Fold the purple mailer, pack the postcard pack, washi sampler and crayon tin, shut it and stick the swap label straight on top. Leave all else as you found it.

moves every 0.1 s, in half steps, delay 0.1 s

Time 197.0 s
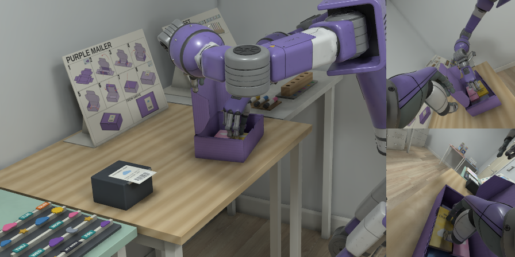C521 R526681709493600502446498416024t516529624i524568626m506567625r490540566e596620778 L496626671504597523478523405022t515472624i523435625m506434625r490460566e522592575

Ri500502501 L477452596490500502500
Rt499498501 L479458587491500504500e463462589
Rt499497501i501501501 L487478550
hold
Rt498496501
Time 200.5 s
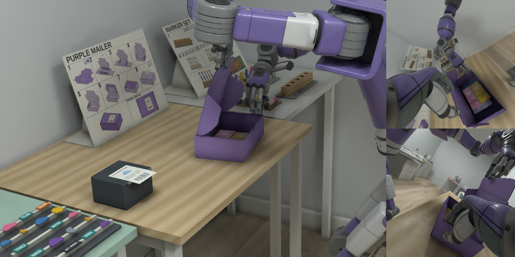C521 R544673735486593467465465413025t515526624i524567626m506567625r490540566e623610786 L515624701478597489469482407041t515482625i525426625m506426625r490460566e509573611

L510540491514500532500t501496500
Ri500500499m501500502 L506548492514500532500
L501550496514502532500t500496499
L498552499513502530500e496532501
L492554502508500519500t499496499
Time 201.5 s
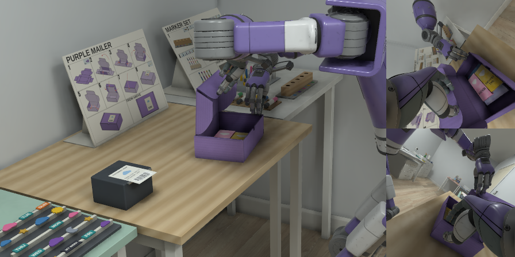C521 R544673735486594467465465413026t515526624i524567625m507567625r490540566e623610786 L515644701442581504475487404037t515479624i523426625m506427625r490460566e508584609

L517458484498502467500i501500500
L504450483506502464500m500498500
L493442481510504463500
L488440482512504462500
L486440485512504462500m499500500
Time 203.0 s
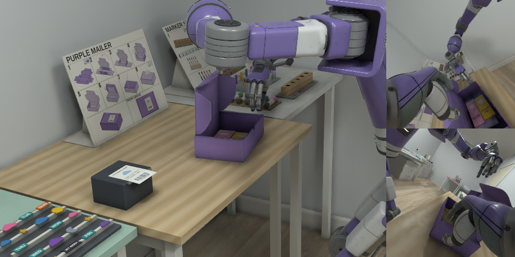C521 R545668738487594467464465413043t515519625i524577625m506577627r490540566e624607786 L516623692499598520469519407051t515486624i524420625m506420625r490460566e515582588

R477418561479502491500 L474508475516502474500i500499500
R464418558476500487500 L472508478516500474500
R449418545475500481500 L471512480514500474500
R435420530473500480500e416508493 L467516483514502474500
R427436505476498485500 L465522490515500476500
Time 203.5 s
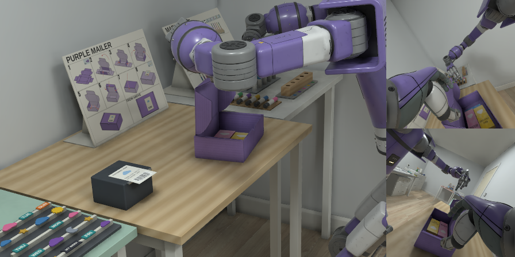C521 R538645752496586450459453422054t515512624i524582625m506581625r490540566e618606787 L510624686523591535475540412053t515487624i524419625m506419625r490460566e518593582

R425454479483500490500 L459530499515498476500
R426474450489502498500 L449542510513498478500
R433490436495502503500 L447546519512498483500e491562547
R461500458 L468530514508498490500
L491512504
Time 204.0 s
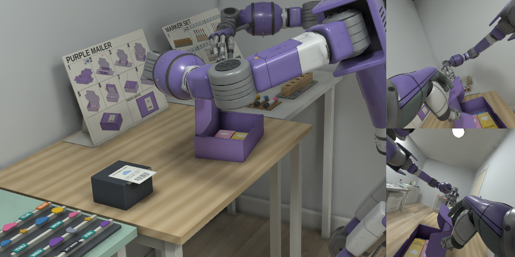C521 R519634744501578437456444430054t515512624i524582625m506581625r490540566e597609782 L498632687541579546486556418053t515487624i524419625m506419625r490460566e517606589

R502500500
hold
hold
hold
hold
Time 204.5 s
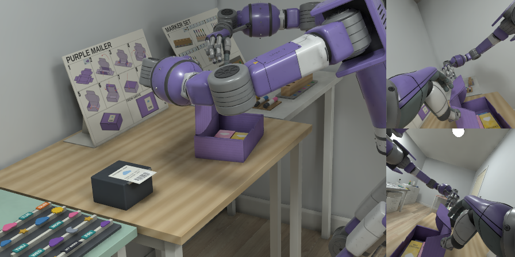C521 R517634742501578437456444430054t515512624i524582625m506581625r490540566e596609782 L497634688541577548487557419053t515487624i524419625m506419625r490460566e517608590

R502502500
hold
hold
R499500496 L500502502
R494508485499500502500 L505508513e498514511
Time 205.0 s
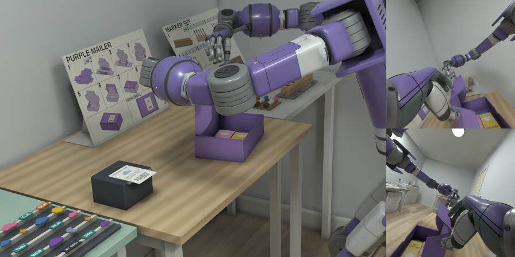C521 R517634742501578437456444430054t515512624i524582625m506581625r490540566e597610782 L497634688541578548487557419053t515487624i524419625m506419625r490460566e517608590

R492514473 L512516526e500524516
R492518467 L516518531e498522519
R497518468500500502500 L519518528500500502500
R513520470504500507500 L530520513501500506500
R533522476505500511500e538502512 L542522496502500510500
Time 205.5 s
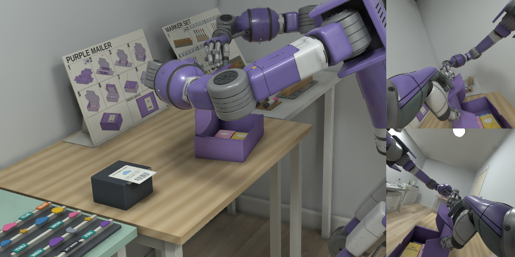C521 R515638735500578437457443430055t515512624i524582625m506581625r490540566e596612781 L500638694541578547487557419054t515488624i524419625m506419625r490460566e517612593

R542522480503500514500e548498513 L544522487506500515500
R543522482504500518500t500501500 L546524487506500517500
R541524482506500517500 L544526486506500515500t500500501
R543528484506500515500 L544530486506500515500
R543530484505500513500m500498500 L542532486503500514500m500502501
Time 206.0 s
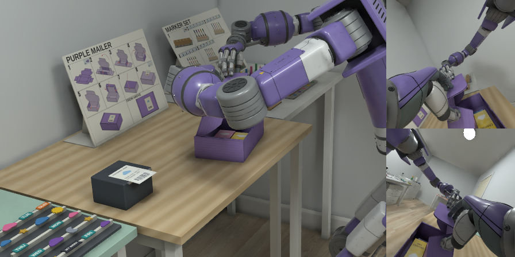C521 R526643730489580441465441427056t515511624i524582625m507583625r490540566e608612784 L512643691531580551479558421055t515488624i524418625m507417625r490460566e522615584

R537526489504500509500t500502500 L538528487502502508500t500498500i500501500m500501501
R524504507m500497500 L526520490498502492500t501492499i499504500m500504500r500500499
R505482519502500500500 L513510493493500479500r500500498e496498501
R464488504512500491500m499500500 L507506494490500474500r500500497
R424504481523502482500t500499500m500501500e411500490 L505506495489500472500
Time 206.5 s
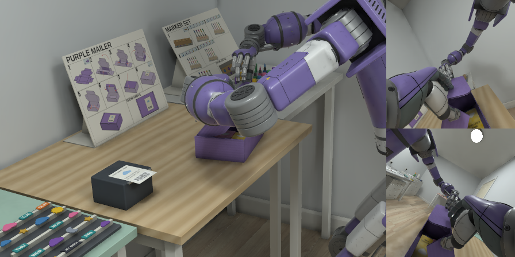C521 R533646729483581444469441425054t515513624i524582625m507581625r490540566e617611785 L520648688530580552478559422052t515486624i523421625m507417626r490460565e526616579

R401512462528502479500e384494478 L505506495489500472500r500500497
R397518455528502479500t499503500e375492466 L505506495490500476500m500502500
R398528450530504479500 L503504497492500485500t499499500i500499500m500501500r500499498
R405536446530504480500t500507500 Lt499500500m500499500r500499498
R419550443530504487500 Li501498500r500499499
